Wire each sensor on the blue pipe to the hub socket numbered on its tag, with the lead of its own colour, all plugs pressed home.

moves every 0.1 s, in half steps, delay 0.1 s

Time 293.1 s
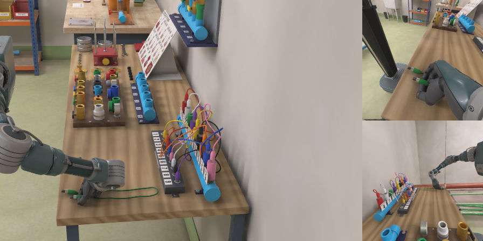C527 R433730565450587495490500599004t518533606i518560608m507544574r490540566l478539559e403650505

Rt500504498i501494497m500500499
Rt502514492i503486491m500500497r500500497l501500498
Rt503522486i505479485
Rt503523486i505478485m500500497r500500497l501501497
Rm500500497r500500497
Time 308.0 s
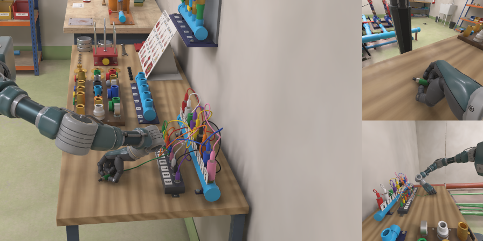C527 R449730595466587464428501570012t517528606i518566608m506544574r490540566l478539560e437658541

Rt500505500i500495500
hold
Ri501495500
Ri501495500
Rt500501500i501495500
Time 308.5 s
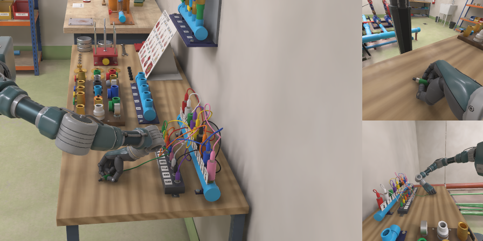C527 R449730595466587464428501570005t517533607i518561608m506544574r490540566l478539560e437657541

Rt500499500i500499500
Rt501505497i501493496m500500499r500500499l500501499
Rt502515491i503485490m500500497r500500497l501501498
Rt503522486i504479485l501501497
Rm500500497r500500497
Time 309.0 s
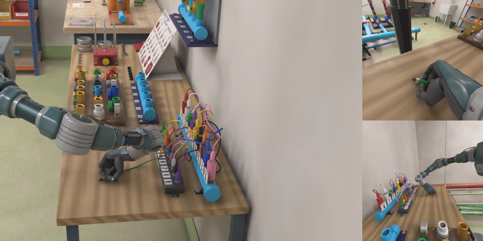C527 R449730595466587464428501570002t518533606i518558607m506544573r490540565l479539559e437657541

Rt503522487i505479486m500500497r500500497l501500498
Rt502518490i504482488m500500497r500500497l500500498
Rt501513493i503485491m500500497r500500497l500500498
Rt500510495i502489494m500500497r500500497l500500498
R498498501t501511494i503488493m500500497l500501498
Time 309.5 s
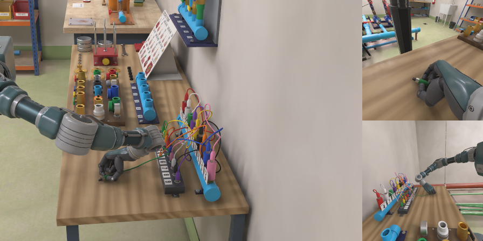C527 R449730595466587464428501570001t518534606i518558608m506544568r490540560l479540554e437657541

R501478502501500497500t501512493i503486492m500500497r500501497l500501498
R504454505502502495500t501513493i501486491m500500497l500501498
R514430516506504487500l500501498
R526416527512508479500m500501498r499501499e492454477
R535410534515510471500t502513493r499502499e493448479
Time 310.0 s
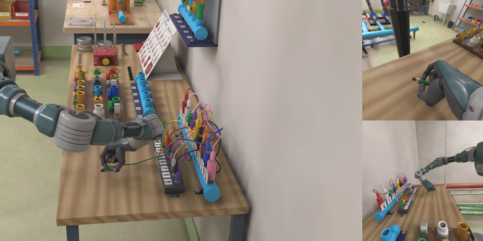C527 R452719597471590468430503571001t517534606i519557608m506544563r490541556l478541551e437654538

R536412536517512469500e491456480
R538414535516512467500e491460480
R537414534517512469500
R539416537517510469500
R542422542516510467500
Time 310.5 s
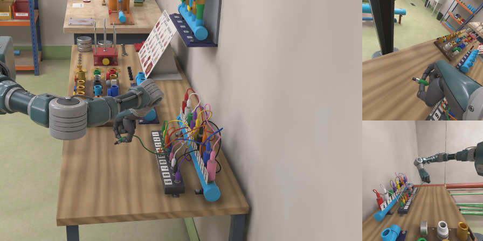C527 R463696606496599485440510579002t517534606i519557608m506545562r490543556l478542551e434642533

R551432548516512467500
R559442553517512469500e507474514
R566450560517510469500
R569456563517510469500t502514492i502486491
R569460565517510471500t503517490i503483489
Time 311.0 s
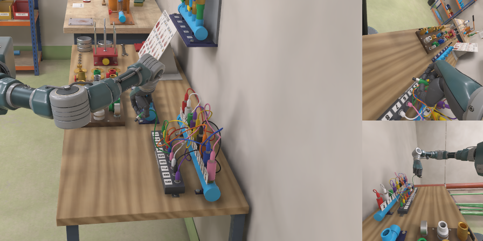C527 R480680621523597499451513586002t517534606i519557608m506545562r490543556l478542551e435635536

R569460563515510471500t503520488i503480486
R569460563515510469500t503523485i504478483e517486536
R569460565515510469500t503525483i505476481
R569462565515510469500t504527480i506474478
R569462565517510469500
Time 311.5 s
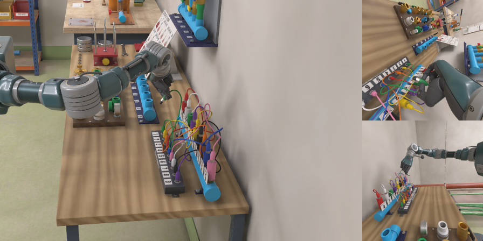C527 R500669638548587509463511592002t518534606i519557608m506545562r490543556l478542551e441632546

R569462563517510469500
R569462563515510469500e515496550
R567470563514510467500e517500553
R564484562516512467500e512506547
R546526545517512469500
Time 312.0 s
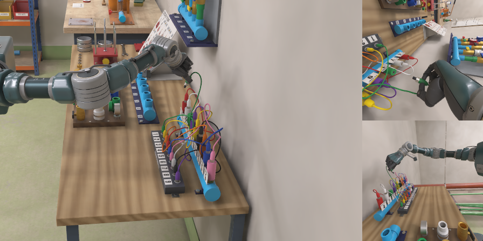C527 R519659655571569514474506596001t518535606i518558609m506545562r490543556l478542551e445631560

R521570524513510472500
R501598508510508475500
R491604503510504480500
R489590504507502489500t503525481i506474478r500501500
R492568503t503522485i506477482m500501499r500501499l500501499
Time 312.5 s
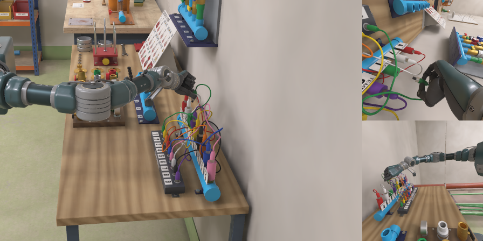C527 R524678660585551516482500598001t518535606i518558609m506545562r490543556l478542551e446641560

R496536501501500497500t502518489i504480486m500501498r500501498
R496514501t501514492i503484489r500501498l500501499
Rt501512493i503486490r500501499
Rm500500501r500500501
hold
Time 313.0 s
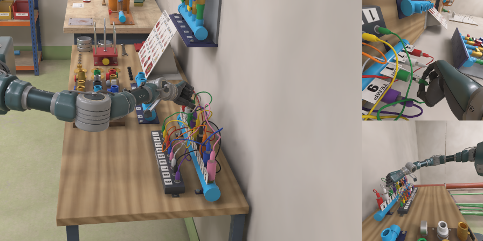C527 R524685660585550516482499598002t518534606i519557608m506546561r490544554l478543550e446649560

Ri502486491l501499501
hold
hold
R493508498
R490516495
R490516495
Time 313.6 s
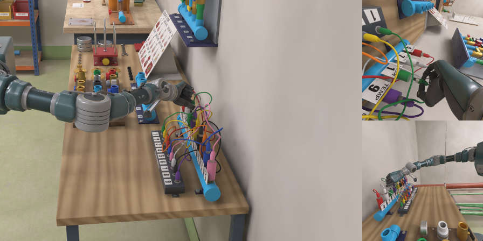C527 R524686660585550516482499598002t518534606i519557608m506546562r490543556l478542550e445649559

R496510499
R499504504
R502504506
R503502508t502516492i503484489m500499501
R505504507t502518489i503481486
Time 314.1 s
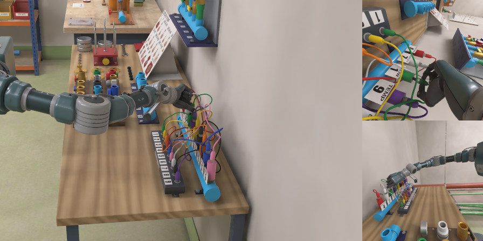C527 R523688660585550516482499598002t517534606i519557608m506546562r490543556l478542550e445651559

R499504503t503521487i504479484
R493506498t503517490i504482487m500500499
Rt502515492i503484489
Rt503518490i504481487
Rt504521487i505479484m500500501
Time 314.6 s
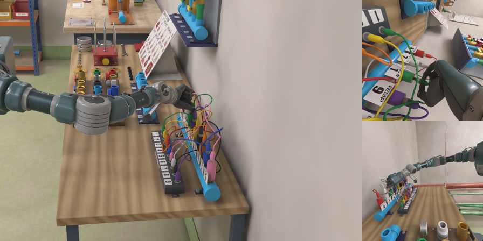C527 R524688660585550516482498598002t517534606i519557608m506545562r490543556l478542550e445651560

Rt504523485i505477481
Rt505527481i507474477
R494504500i507474478
R493502498
R490502497
R490504495
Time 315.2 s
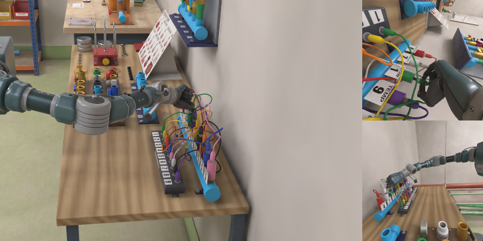C527 R524688660585550516482498598001t517535606i518558608m506545563r490543556l478542550e445651559

R490504495
R492504494
R496508499
R499510504
R499510504
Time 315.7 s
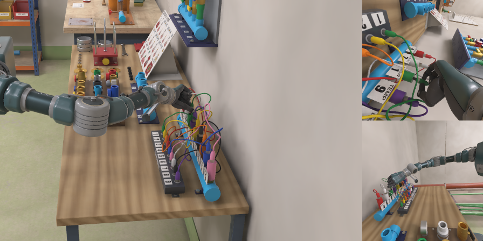C527 R522688659585549516482498598001t517535606i518558609m506545563r490543556l478542550e445652558

hold
hold
R498504501
R498498501
R498494501
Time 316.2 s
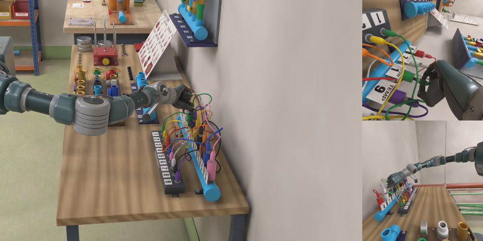C527 R523688659585550516482499598001t517535606i518558608m506545563r490543556l478542550e445652559

R496490501
R496490501t504523485i506476480m500500499
Rt503519488i505479484m500501498r500501498l500501499
Rt502515492i504483488
Rt502511494i503486490r500500499
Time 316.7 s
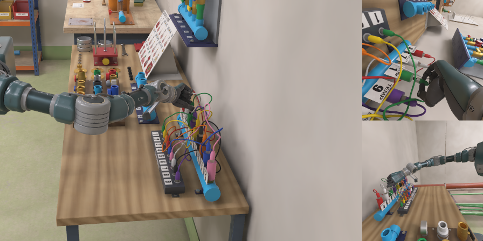C527 R523687659585550516482499598001t517535606i518557608m506546561r490544555l478543550e445651558

Rm500500501
R499502504
R502504506m500499501r500500501l500499501
R500508506
R499508503
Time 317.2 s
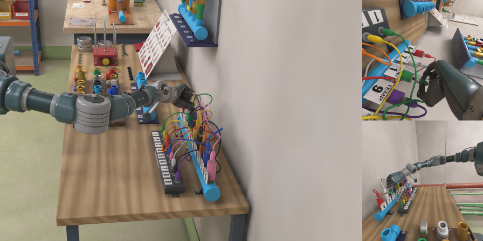C527 R524688660585550516482499598002t518534606i519557608m506545562r490544555l478542550e445651559

R499504503
R501504504t502515492i503484488
R505504507t502518490i503481486m500500501
R505504507t503521488i504479484
R499504503
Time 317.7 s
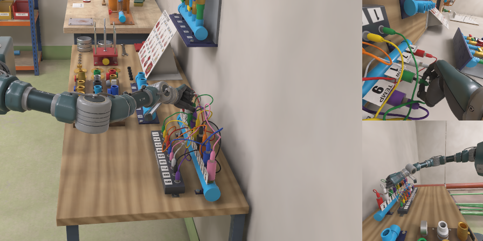C527 R525689661585550516482499598002t517534606i519557608m506545562r490544555l478542550e446651561

R491506499t503516492i504483488m500501499r499500499
Rt503515492i503484488
Rt503518490i504481486m500500499l501500500
Rt504521488i505479484m500499500r500500501
Rt504523485i505477481
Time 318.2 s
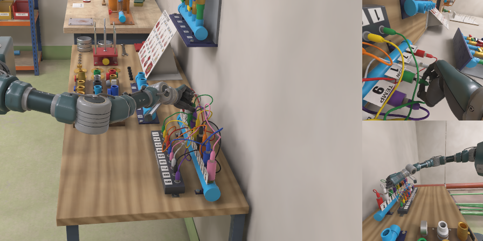C527 R524689661585550516482499598002t517534606i519557608m506546562r489543555l478542550e446651560

Rt504526483i506475479
R494504500t505527482i507474478
R491504499
R489506498i507474477
R487508498
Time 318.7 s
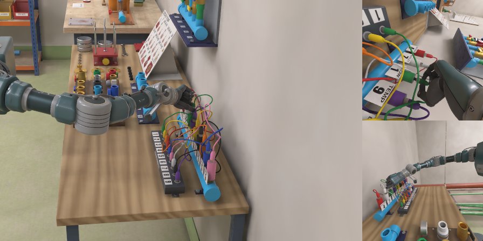C527 R524689660585549516482499598001t517535606i518558608m506545562r490543556l478542550e445652560

R487510498
R489514500
R494518500
R495526498
R494532496
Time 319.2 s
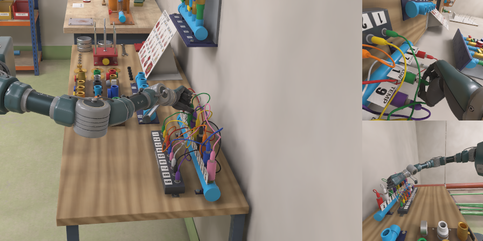C527 R523690660586549517482498598001t516535606i518558609m506545562r490543556l478542550e445654559

R495538493
R495536493
R493536492t506526480i507473477
R495534491
R497532492
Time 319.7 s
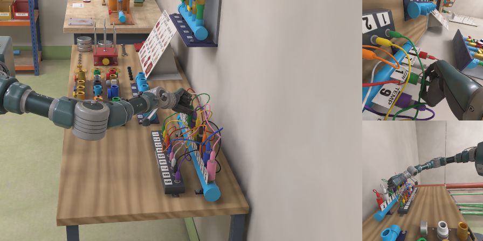C527 R523692660586548517482497598001t513536605i518560609m506545562r490543556l478542550e445656559

R499524496
R498508501
R499498504
R499496504
hold
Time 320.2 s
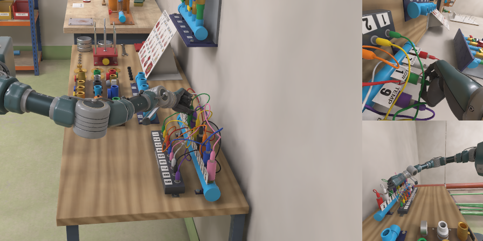C527 R523692660585550516482498598001t514537605i518560609m506545562r490543556l478542550e445654559

hold
Rt504516490i504481488
R497496503t501503499i501496499
Rt500499500i500501500
Rt500499500i500502500
Rt500498500i500503500
Rt500498500i500503500
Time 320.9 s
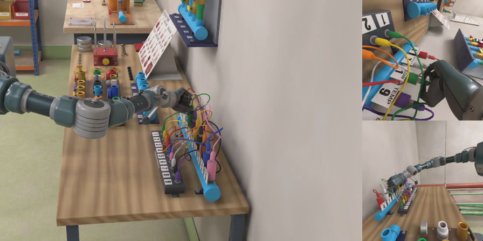C527 R523692660585550516482499598003t514535606i518561609m506545562r490543556l478542550e445654559

Rt500493501i499506499m500499503r500498502l500499502
Rt502492502i499504499m500498507r500499503l501498505
Rt503494501m500498508r500498507l500499504
R485494499t503499500m500499507r500500505l501499505
R464482494m500501505r500500504l501499504
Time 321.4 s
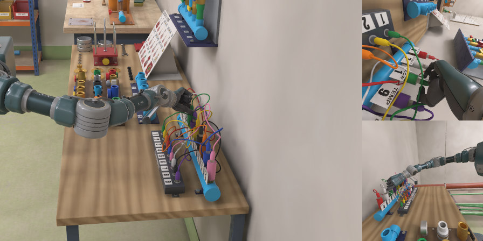C527 R523692660585550516482499598012t515527607i517566608m506543568r490542560l478540554e445654559

R438470488r500500502l501499504
R417462487m500501502r500500502
R405462485e480502450
R400468480r500499501
R396474477r500499501
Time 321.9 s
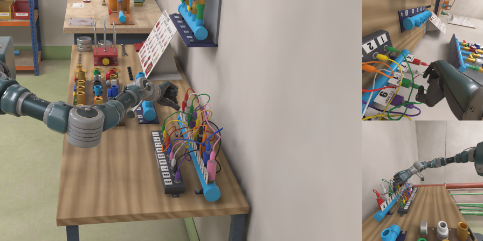C527 R506684656585550516482499598012t517527606i517566608m506544574r490542565l479539559e441656549

R396478475
R396480475
R398482475
R398482475
R398482475e480494467
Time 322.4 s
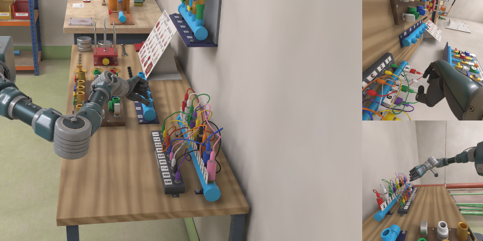C527 R479678649585549516482498598012t517528606i517567608m506544574r490541565l479539559e435658536

R409484477
R428486483
R452492489
R478496497
hold
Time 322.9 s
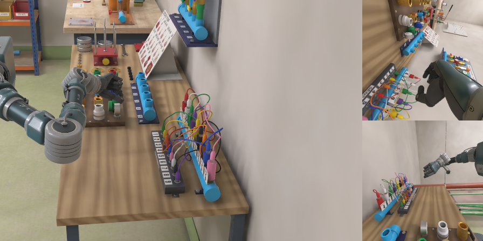C527 R459674643585550516482499598012t517528606i517567608m506544574r490541565l479539559e431657531

hold
hold
hold
R495500504
hold
hold
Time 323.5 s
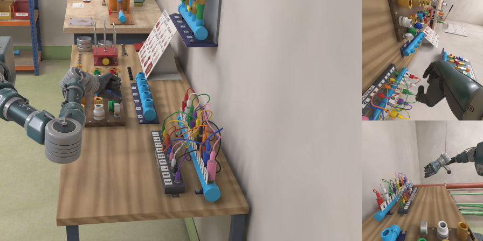C527 R458674643585550516482499598012t517528606i517567608m506544574r490541565l479539559e431657531

hold
hold
hold
hold
hold
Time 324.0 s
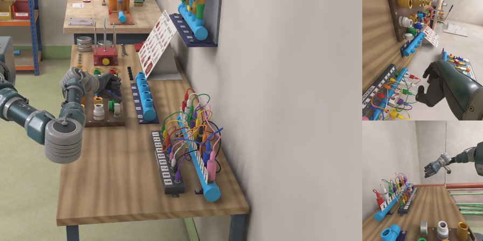C527 R458674643585550516482499598012t517528606i517567608m506544574r490541565l479539559e431657531

hold
hold
hold
hold
hold
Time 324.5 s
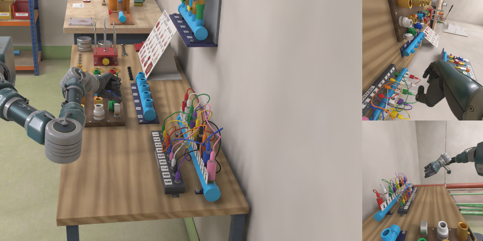C527 R458674643585550516482499598012t517528606i517567608m506544574r490541565l479539559e431657531

done
